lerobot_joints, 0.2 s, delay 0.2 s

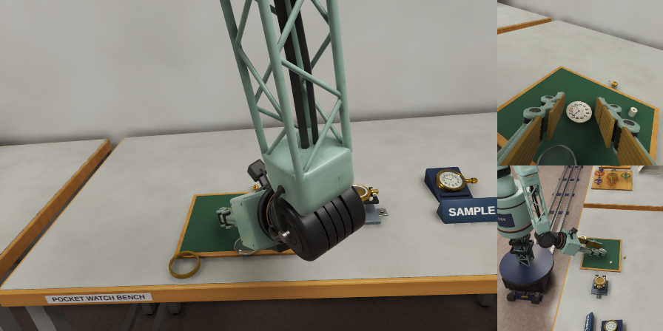R joints -40 54 115 97 57 13, 428 696 41, -38 77 -52, 90 44 0, 55. Torso joints 156. Camera 515 73 489, -9 87 -48, 99 5 -9
{"j1.pos": -39.7, "j2.pos": 54.0, "j3.pos": 115.4, "j4.pos": 96.9, "j5.pos": 56.9, "j6.pos": 12.6, "grip.pos": 31, "t1.pos": 156.0}

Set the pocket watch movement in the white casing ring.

{"j1.pos": -39.7, "j2.pos": 54.0, "j3.pos": 115.3, "j4.pos": 96.8, "j5.pos": 56.9, "j6.pos": 12.6, "grip.pos": 24, "t1.pos": 156.0}
